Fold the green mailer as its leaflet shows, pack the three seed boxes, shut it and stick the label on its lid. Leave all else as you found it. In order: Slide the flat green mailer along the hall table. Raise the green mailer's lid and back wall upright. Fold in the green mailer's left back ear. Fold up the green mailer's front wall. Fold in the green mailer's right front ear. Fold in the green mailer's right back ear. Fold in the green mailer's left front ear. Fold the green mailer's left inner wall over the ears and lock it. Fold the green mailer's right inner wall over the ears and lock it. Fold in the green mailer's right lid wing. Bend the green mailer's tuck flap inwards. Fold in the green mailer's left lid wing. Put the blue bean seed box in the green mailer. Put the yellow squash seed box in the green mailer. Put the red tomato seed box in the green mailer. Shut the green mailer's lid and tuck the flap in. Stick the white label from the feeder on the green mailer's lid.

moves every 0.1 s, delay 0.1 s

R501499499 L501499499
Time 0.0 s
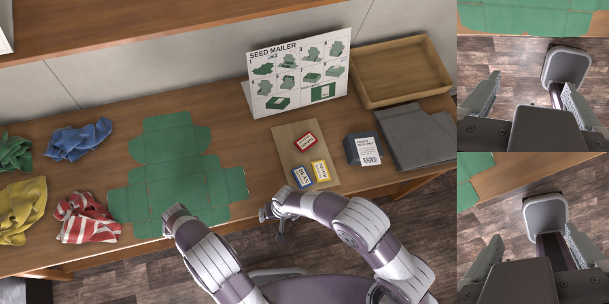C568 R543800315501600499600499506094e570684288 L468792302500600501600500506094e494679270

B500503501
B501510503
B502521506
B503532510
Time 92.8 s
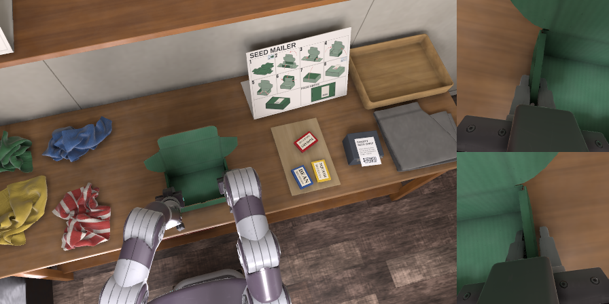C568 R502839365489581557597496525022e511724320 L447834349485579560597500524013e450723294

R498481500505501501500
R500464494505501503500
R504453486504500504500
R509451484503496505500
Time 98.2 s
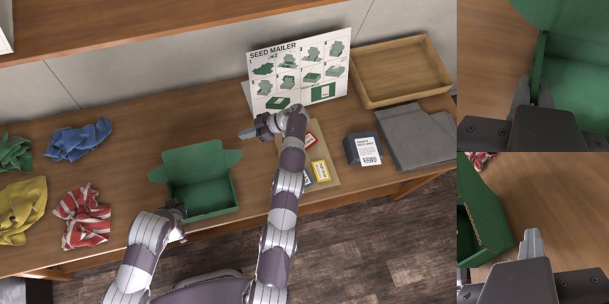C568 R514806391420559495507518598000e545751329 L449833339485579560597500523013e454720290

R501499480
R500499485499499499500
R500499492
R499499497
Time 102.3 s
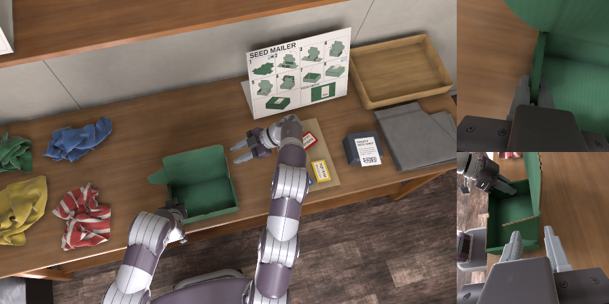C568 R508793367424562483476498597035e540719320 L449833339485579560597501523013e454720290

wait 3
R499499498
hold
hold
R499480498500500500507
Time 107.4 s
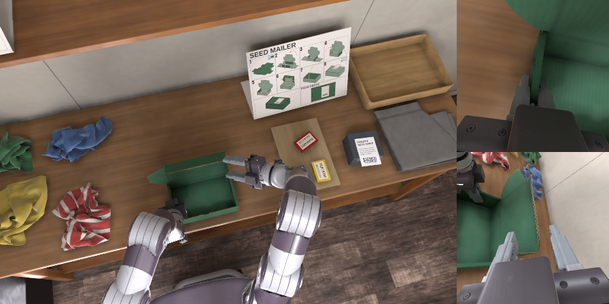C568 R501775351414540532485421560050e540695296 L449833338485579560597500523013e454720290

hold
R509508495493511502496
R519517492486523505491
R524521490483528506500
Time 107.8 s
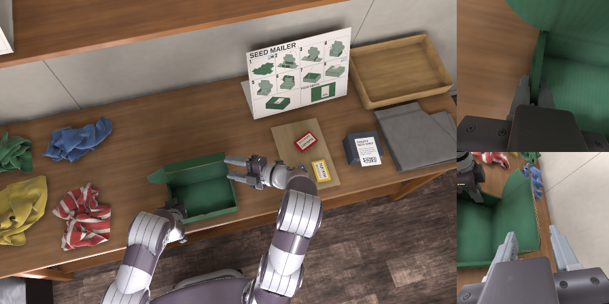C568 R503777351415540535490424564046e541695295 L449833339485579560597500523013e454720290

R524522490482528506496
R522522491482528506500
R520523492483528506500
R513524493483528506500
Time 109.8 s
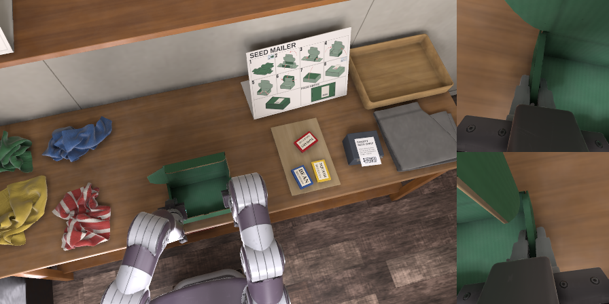C568 R505833352486579560597500523014e514718314 L449833339485579560597500523013e454721290

hold
R500500500500499500495
L500499499499500500517
hold
hold
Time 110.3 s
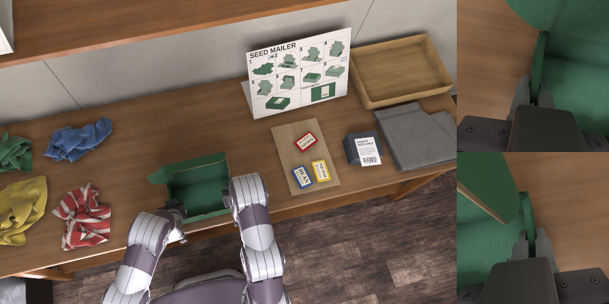C568 R505833352485579560597500524013e514718314 L449833338485579560597500524022e454720290

R499500499
L500496498
L501479494502500500500
L501460490503501500500
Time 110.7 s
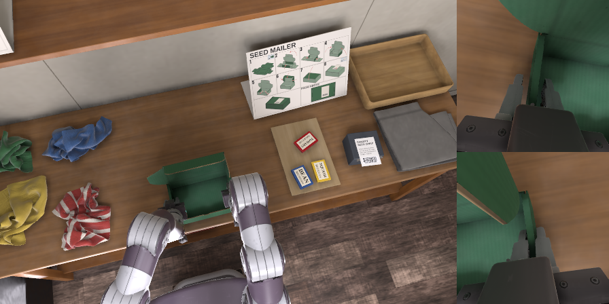C568 R505833352486579560597500524013e514718314 L449832338485579559597501524030e454720290

L497453487503505500500
L490456488503510499495
L481467492503518497500
L473479494504525496496
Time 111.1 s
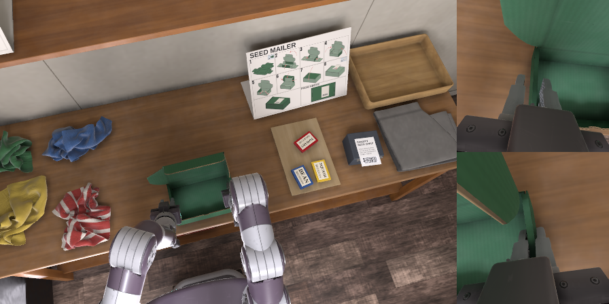C568 R505833352485579560597500524013e514718314 L447814333493576565599498513025e449705279

L470485494504529495500
L471487495503529495495
L473489502503529495500
L476491510504529494494
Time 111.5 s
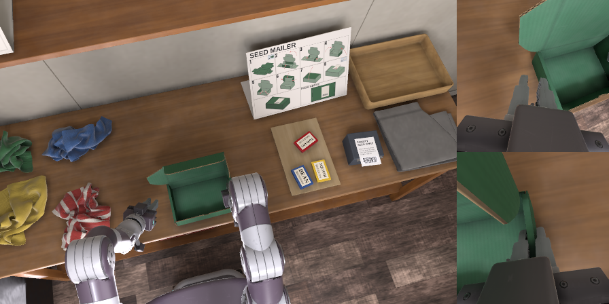C568 R505833352485579560597500524013e514718314 L435807332525572565596493472016e428700274

L478493520504529495500
L480494527504529495496
L481495531504529495500
L484496531503528496495
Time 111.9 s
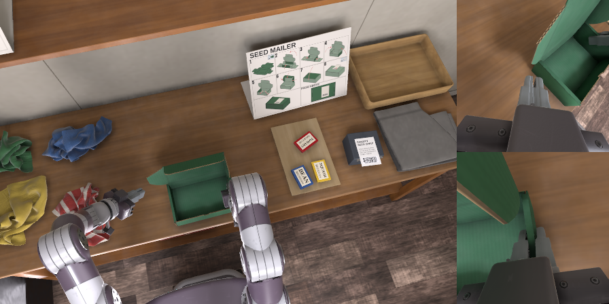C568 R505833352485579560597500524013e514718314 L426804342555565552575489434003e410705280

L498497532502522497500
L513498531502514498500
L515498520502507499500
L508498507
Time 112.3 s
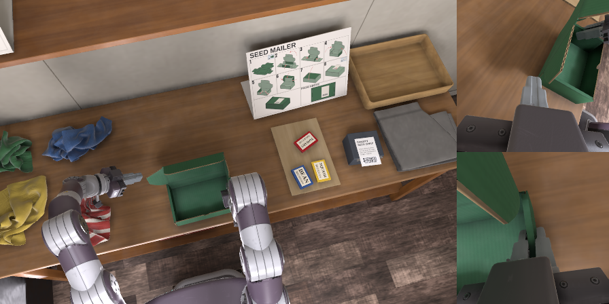C568 R505833352485579560597500524013e514718314 L426804355570562535552488416000e405718290

hold
L501499499
hold
hold
L502499500
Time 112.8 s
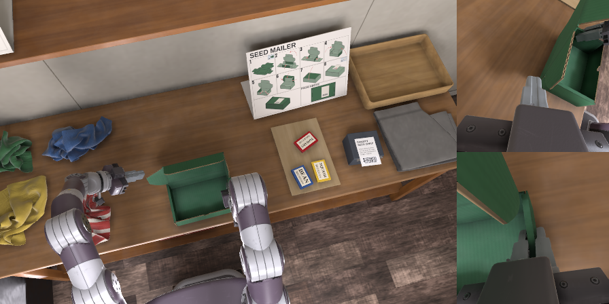C568 R505833352485579560597500524013e514718314 L427803356571561535552489415000e406719292

hold
hold
hold
Re498501505 L511499494
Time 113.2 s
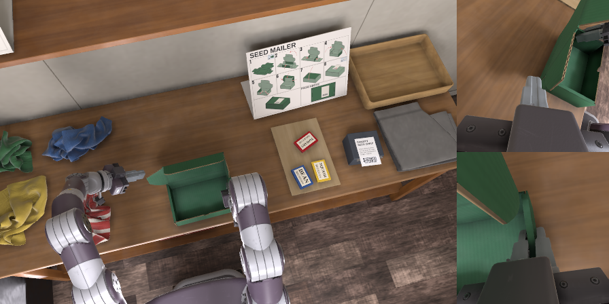C568 R505833352485579560597500524013e514718314 L427803356571561535552489415000e406719292

L520499487500499500510
L520499479
L515500474500500500526
R501500499 L513500480500503500500
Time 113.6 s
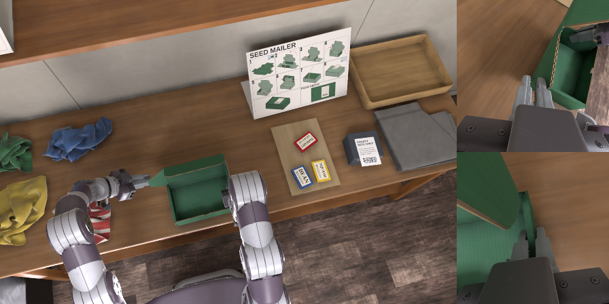C568 R505833352485579560597500524013e514718315 L434803350570561536553489416025e409714291

L513501490500505500526
L515501501500508500500
L518500509500511500507
L523500511500513500500
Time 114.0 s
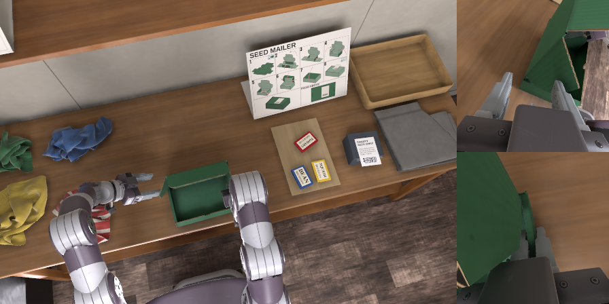C568 R505833352485579560597500524013e514718315 L439804348573562530546490412068e411713290

L528500511500514500485
L531499511500513500500
L529497511501510500460
R500500499500500499500 L518496507507506501460
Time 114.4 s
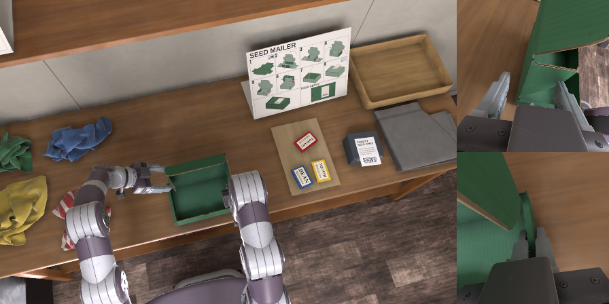C568 R505833352485579560597500524013e514718315 L451804353577562515527489404068e416719296

L507496503512502502460
L501497500510500502500
L500498499504499501460
L500499499501499500490
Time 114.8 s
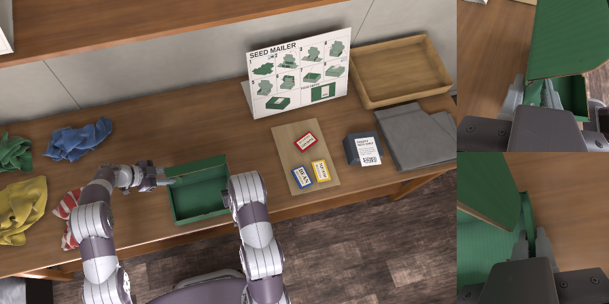C568 R505833352486579560597500524013e514718315 L454803354576562519524502403029e419718296

L500499500500500500491
L500499500500500501494
L500499499500500500526
L500499499500499500500
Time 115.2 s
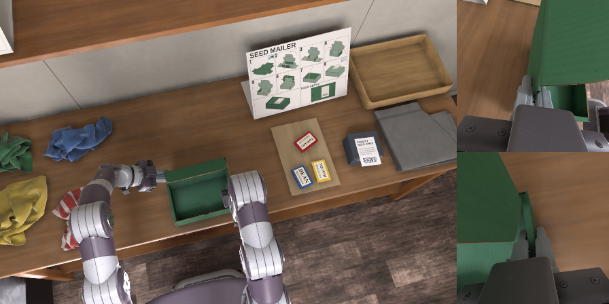C568 R505833352486579560597500524013e514718315 L454803354576562519523501403008e420717296

hold
hold
L499498499
L488489496
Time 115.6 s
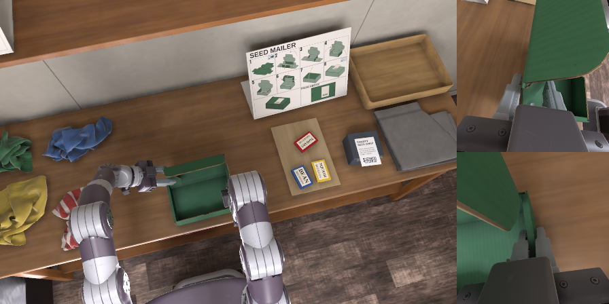C568 R505833352486579560597499524013e514718315 L454803354576562520524501403035e420717296

L476479493
L469474491
L470475492
L482484494
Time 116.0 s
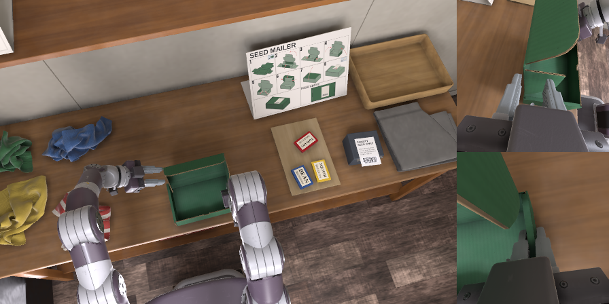C568 R505833352486579560597500524013e514718315 L445796352576562520525502403035e415713292

L494493497
L500499499
hold
hold
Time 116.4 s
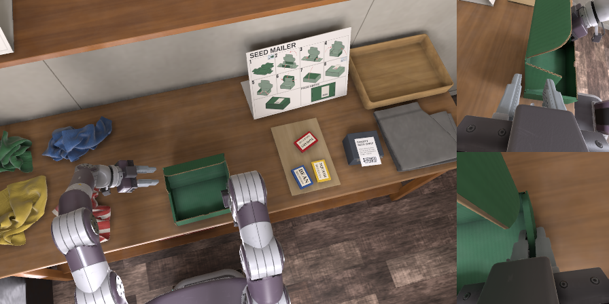C568 R505833352486579560597500524013e514718315 L441792351576562520524501403035e413711290

L500499499
R501500499500500500517 L497499497500500500496
L482500485500497500500
R500495499 L467500471500491500485
R500472492502500500500 L468501460500482500500
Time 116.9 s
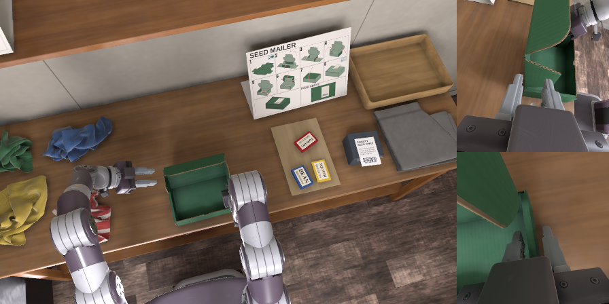C568 R505833352486579560597500524030e514718315 L438792348576562521526501403031e411710289

R504449485503499500500 L476503453500474500484
R519446484502498500500 L482504449499470500500
R537457487501497500503 L485505452498471500500
R553473493500497500500 L492505470498482500500
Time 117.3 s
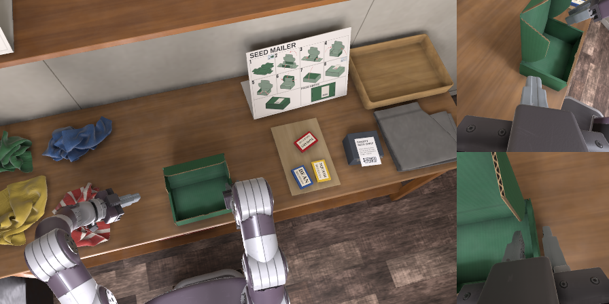C568 R508817348485577562597499525030e518703305 L426794330565561546557501418000e407699274

R563487498498497499509
R567499503498497499500 L500501500499499501500
R567504505498496499509
R567506505498496499500
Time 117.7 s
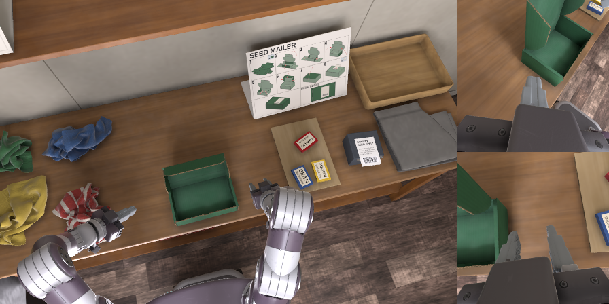C568 R532810346481578560595500530042e539697298 L423795323556562555570500428000e407697268

R568507505498497498510
R567507505498497498500
R566509505498497498507 L500499499
R560516505499497498500
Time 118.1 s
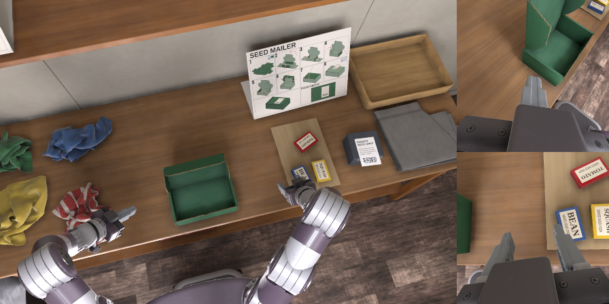C568 R559813349478580556593500536061e559701297 L424795323556562555570500428000e407697268

R550522504499498498500
R530516502499499499500
hold
R502499499
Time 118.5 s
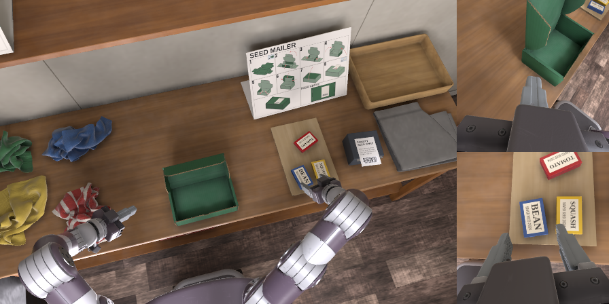C568 R579821351476581554592500540068e572711298 L424795323556562555570500428000e407697268

hold
hold
hold
hold
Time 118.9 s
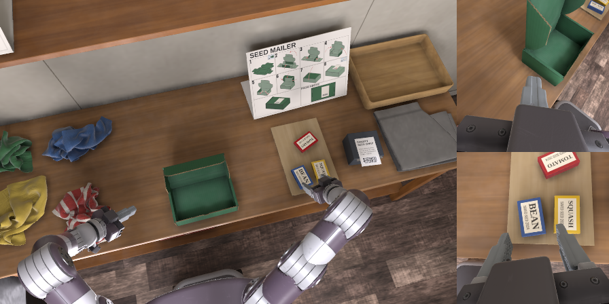C568 R579821351477581554592500540068e572711298 L424795323556562555570500428000e407696268

R500499500 L499499499
hold
hold
hold
R496510505
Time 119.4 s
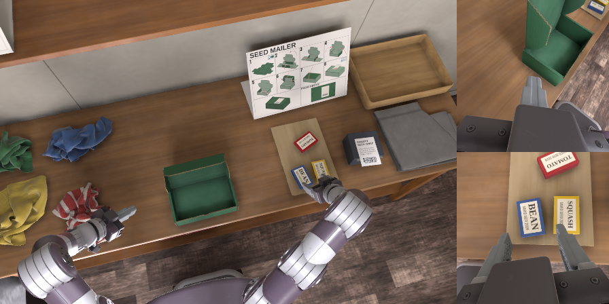C568 R580821351477581554592500539068e572711298 L423795323556562555570500428000e407696268

R492520511
R490525513
R491525513501501500500
R492521512
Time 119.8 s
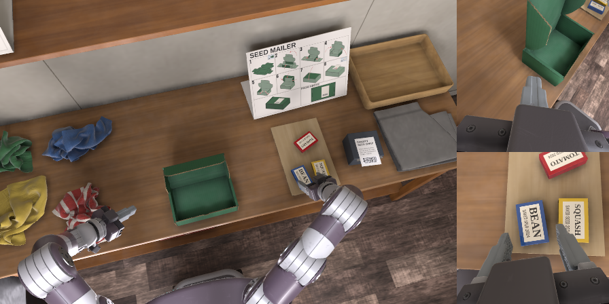C568 R577829356477581554592500539068e572717303 L423795323556562555570500428000e407696268

R494517511
R495515510500500499500
R495514509
R497509506
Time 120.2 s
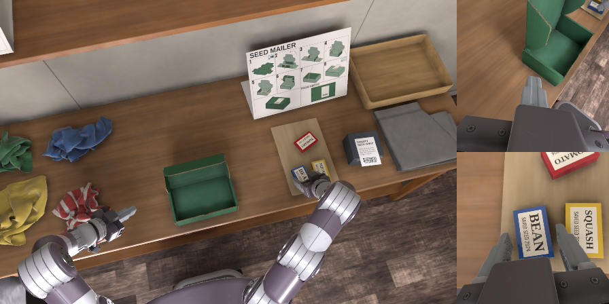C568 R574837361478581554592500539068e572725308 L424795323556562555570500428000e407696268

hold
hold
R499498498
hold
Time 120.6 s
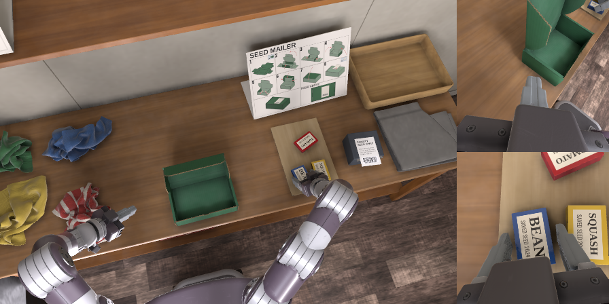C568 R574839362478581554592499539068e571727310 L424795323556562555570500428000e407696268

R499499499500500500482
hold
hold
hold
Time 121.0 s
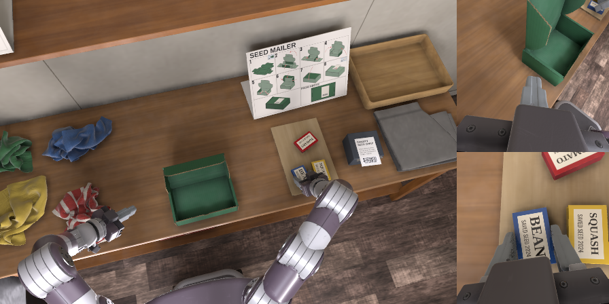C568 R574839362478581554592499539054e571727310 L423795323556562555570500428000e407696268

hold
R500499499500500500495
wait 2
R498471494500501500500
R493445488
R477440482500502500500
R460454480500502501500
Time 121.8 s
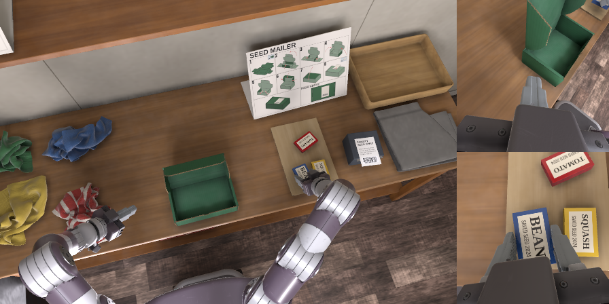C568 R574831361479581555593499537053e568717306 L424795323556562555570500428000e407696268

R446473480500503501500
R437488480500503501500
R433494479500503501500
R432495477500503501500e456489501
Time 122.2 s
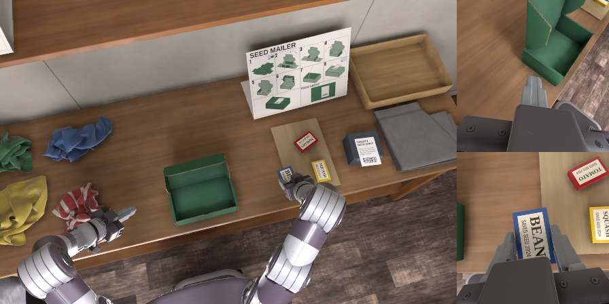C568 R553815352482581556595499533053e553702300 L423795323556562555570500428000e407697268

R432495477500503501500e452491501
R433496478500503501500e448493499
R432497481500503501500e444496497
R431498485500502501500
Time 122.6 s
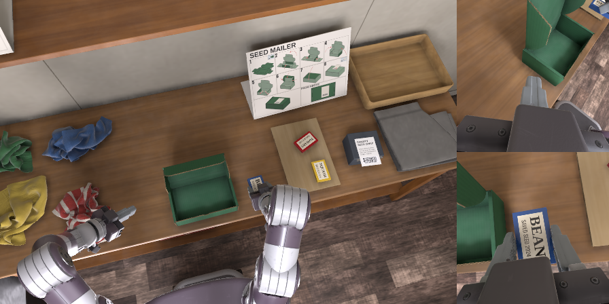C568 R525813343485581557596499527053e533698300 L423795323556562555570500428000e407696268

R430501492
R430505498500500502500
R433512503 L500499499
R439522507
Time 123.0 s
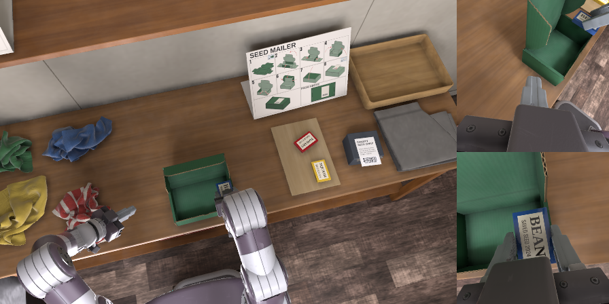C568 R497814340487581557597498524053e508699297 L423795323556562555570500428000e407696268

R455540511
R473551513
R489543509
R497527503
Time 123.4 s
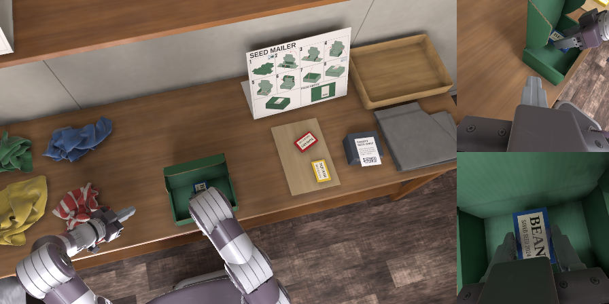C568 R478827344487581557597499524053e491714303 L423795323556562555570500428000e407696268

R500518500
R501515500
R501509500
hold
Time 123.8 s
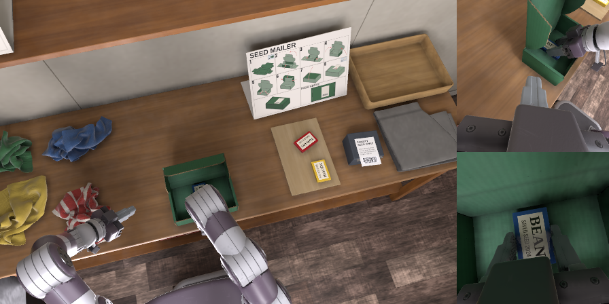C568 R477840346486581557597499525053e488724307 L423795322556562555570500428000e407696268

hold
R501499500500500500500
hold
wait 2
R501499499500500500519
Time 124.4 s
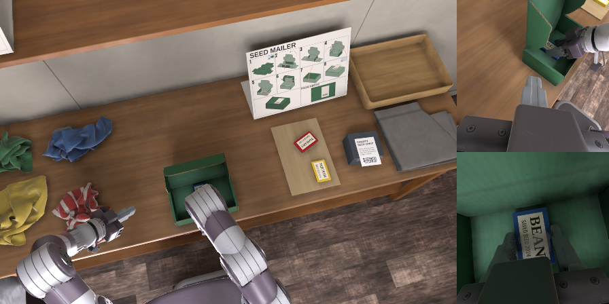C568 R477840346486581557597499525053e488724307 L423795323556562555570500428000e407696268

hold
hold
hold
R500498499
R502479493500500501500
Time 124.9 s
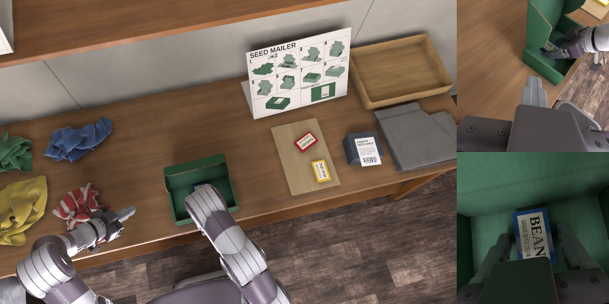C568 R477840346486581557597499525072e488724307 L423795323556562555570500428000e407696268

R505454485
R517444482
R532449485
R549464492
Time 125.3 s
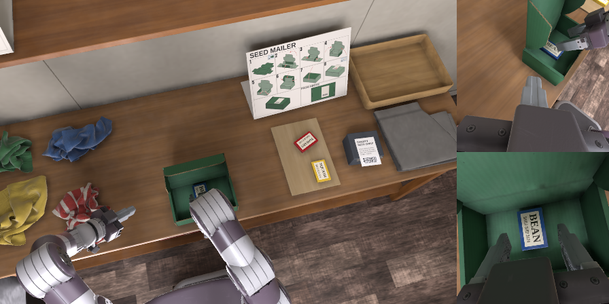C568 R479825341485581557597500525072e493709300 L423795323556562555570500428000e407696268

R563479499500500499500
R569489503
R571493504
R571496506500501499500
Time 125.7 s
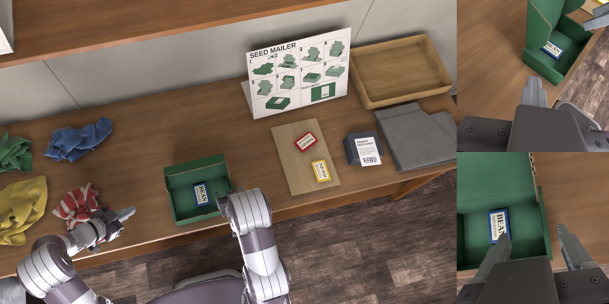C568 R506814340485581557597500526072e514699298 L423795323556562555570500428000e407696268

R570498509
R570501511500502499500
R570501512
R570502512
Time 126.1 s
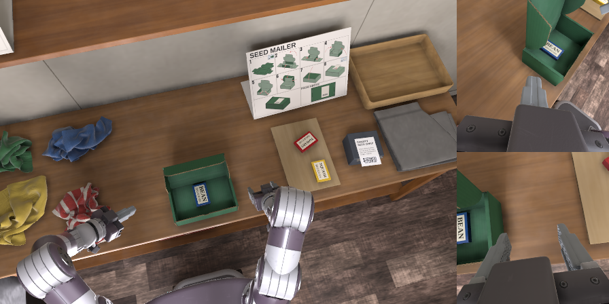C568 R535813344485581557597500525072e537698299 L423795323556562555570500428000e407696268

R570501513500502498503
R570501512
R569501512
R569501512
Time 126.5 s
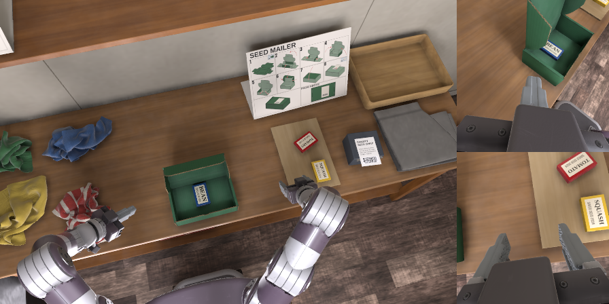C568 R563814350486581557597500524075e556701298 L423795323556562555570500428000e407696268

R570502512500502499500
R565509511
R556517509
R536514506
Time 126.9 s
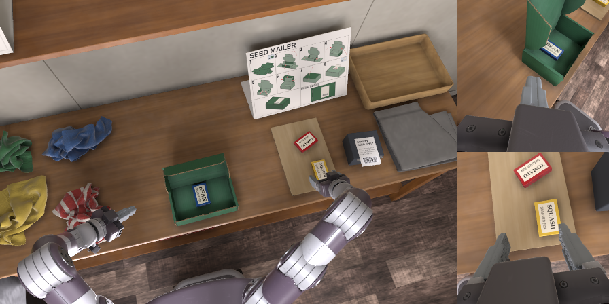C568 R590818355486581557597500523075e571709297 L423795323556562555570500428000e407696268

R516506502
hold
R500498498500501499500
hold
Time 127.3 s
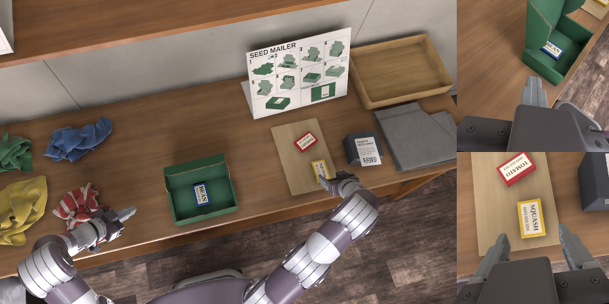C568 R596821357487581558597500523075e577715298 L423795323556562555570500428000e407696268

R500500500
R498508505
R495517510500501500500
R494523513
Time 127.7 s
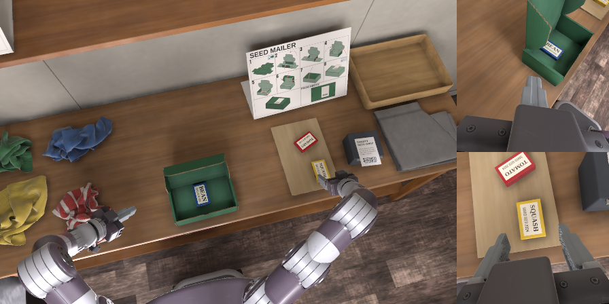C568 R596823358487581557598500522075e577716299 L423795323556562555570500428000e407696268

R494525513
R495522512
R496518511501501500500
R497515511
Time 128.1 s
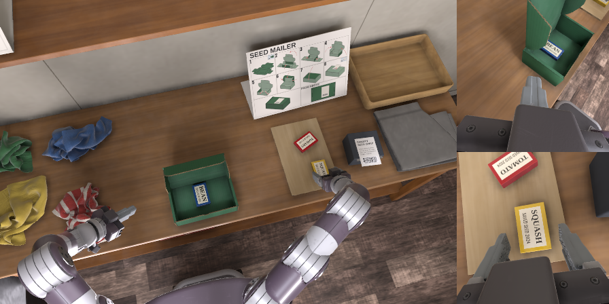C568 R594833364488581557598500521075e577725305 L423795323556562555570500428000e407696268

R497514511
R498509507
R499503502
hold
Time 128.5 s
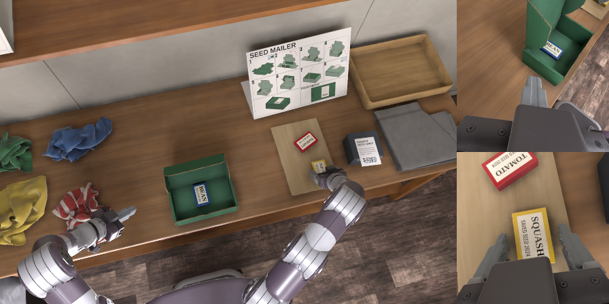C568 R593839368488581558598500521075e577732308 L423795323556562555570500428000e407696268

hold
hold
R499499499500500500474
hold
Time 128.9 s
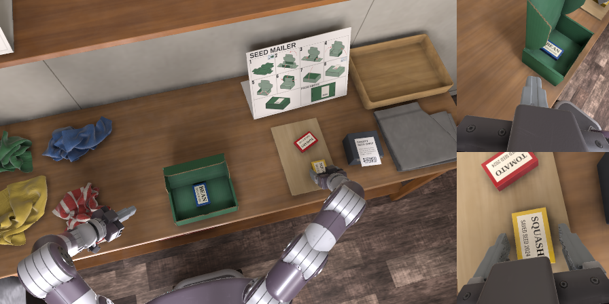C568 R593839368488581558598500521073e577732308 L423795323556562555570500428000e407696268

hold
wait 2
R500498499500500499495
hold
R499499499500500500500
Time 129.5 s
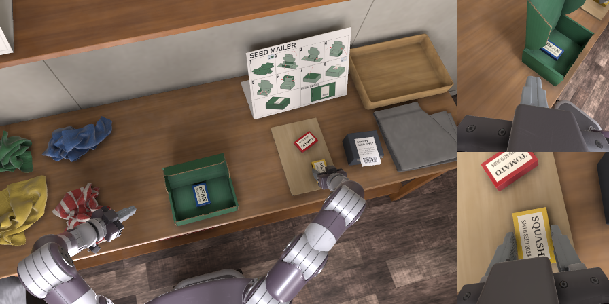C568 R593839368489581558598499521053e577732308 L423795323556562555570500428000e407696268

hold
R499497499
R498476495
R495450490
R480442483500499500500
